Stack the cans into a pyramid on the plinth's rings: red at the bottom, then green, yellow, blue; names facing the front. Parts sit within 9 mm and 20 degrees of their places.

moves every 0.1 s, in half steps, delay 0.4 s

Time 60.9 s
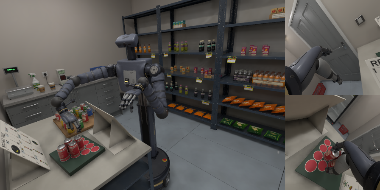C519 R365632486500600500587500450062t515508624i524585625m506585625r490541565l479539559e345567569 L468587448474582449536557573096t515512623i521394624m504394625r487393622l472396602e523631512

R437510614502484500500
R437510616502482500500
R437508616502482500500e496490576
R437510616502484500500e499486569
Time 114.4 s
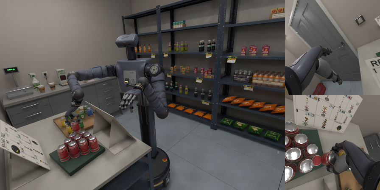C519 R367634489516599502402516493046t515516624i524578625m506577626r490542556l478542551e349562561 L469588448474582449536557574096t515512623i521394624m504394625r487393622l472396602e523631512

hold
R500498500500502500500
hold
hold
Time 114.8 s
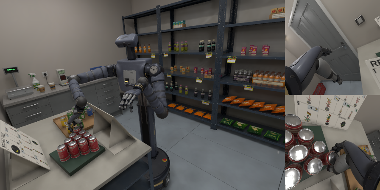C519 R367641489516599501402516493046t515516624i524578625m506577626r490542556l478542551e350565559 L468587448474582449536557573096t515512623i521394624m504394625r487393622l472396602e524630512

R500504500
R502512500
R504516497
R502512498t502525495r500501500
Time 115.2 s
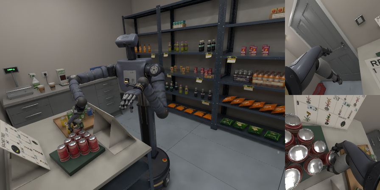C519 R367641489516599501401516494046t515516624i524578625m506577626r490542556l478542551e350565559 L468587448474582449536557573096t515512623i521394624m504394625r487393622l472396602e524630512

R502510498t501512498i499493499m500494498
R500506500t500499500i500501500m500501500r500499500
R500502500t500498500i500502500m500502500r500499500
Rt500498500i500503500m500503500
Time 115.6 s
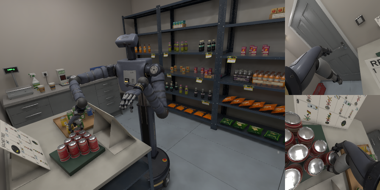C519 R367644488516599501401516494046t515516624i524578625m506577626r490543556l478542551e351567558 L468587448474582449536557573096t515512623i521394624m504394625r487393622l472396602e524630512

Rt500497500i500504500m500504500
Rt500496500i500505500m500505500r500499502l500499502
Rt500499500i500501500m501501500r500499503l500499503
R500490500t500497500i500503500m501503500r500499507l501498506
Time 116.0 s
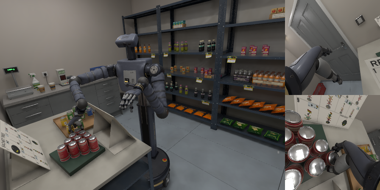C519 R367644488516599501401516494051t515513624i524579625m505579625r490542556l478542551e351567558 L468587448474582449536557573096t515512623i521394624m504394625r487393622l472396602e524630512

R500476500r500499506l500499504
R498452500i500502500l500500503
R498432502500498500500r500500502l500500502e491460508
R495432517500490500500r500500502 Le496500501
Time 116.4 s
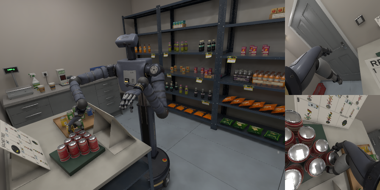C519 R367644488516599501401516494057t515511624i524583625m506583625r490541558l478541553e351567558 L468587448474582449536557573096t515512623i521394624m504394625r487393622l472396602e524630512

R489448537500480502500r500500502
R478456565501464504500l500500501
R467454594499448504500r500500501
R460446612498438502500
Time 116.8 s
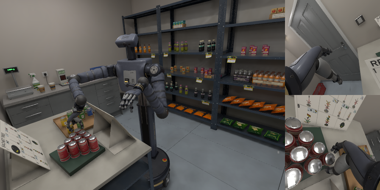C519 R367633489516599501402516492061t515509624i524585625m506585625r490540564l478540557e348560561 L468588448474582449536557574096t515512623i521394624m504394625r487393622l472396602e523631512

R462444617498436502500l501499501
R464444619497434505500
R464444617497434505500
R461446615496434503500
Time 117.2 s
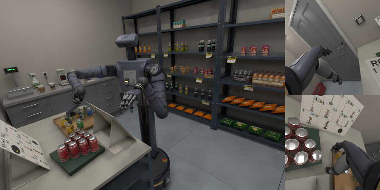C519 R362623505512599505408513462062t515508624i524585625m506585625r490540566l478540559e339554586 L468587448474582449536557574096t515512623i521394624m504394625r487393622l472396602e523631512

R461452615498436502500
R461470613496438503500
R462494609496438503500e580544629
R462514607496440503500e582546606
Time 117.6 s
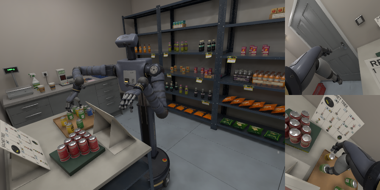C519 R352609533505600507441508419062t515508624i524585625m506585625r490540566l479539559e341557628 L468587448474582449536557573096t515512623i521394624m504394625r487393622l472396602e523631512

R464530607496440501500
R464540607496438501500
R465548603496436501500e548524540
R468558590496438499500e526522517
